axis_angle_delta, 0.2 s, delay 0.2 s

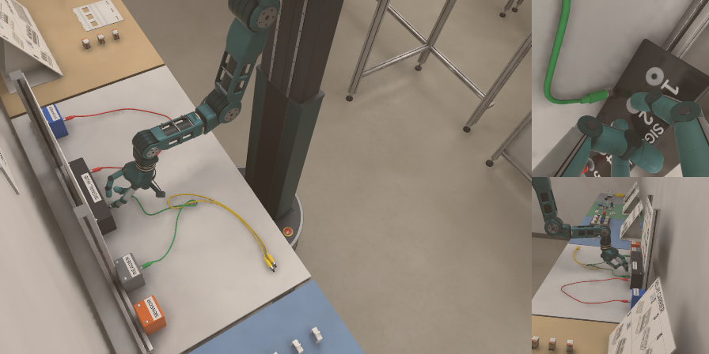R 555 -42 905, 74 -12 -66, 65 -10 75, 31, tips 0 29 105, 19 11 153, -19 11 152. Base. Camera 801 755 2256, -42 -35 -84, -75 65 10

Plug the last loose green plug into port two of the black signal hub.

position: -0.4 -0.5 -1.1; rotation: 0.00 0.00 1.00 7.5; gripper: 3.2; thumb: 0.0 0.1 0.2; index: 0.0 0.0 0.0; middle: 0.0 0.0 0.0
base: 0.0 0.0 0.0
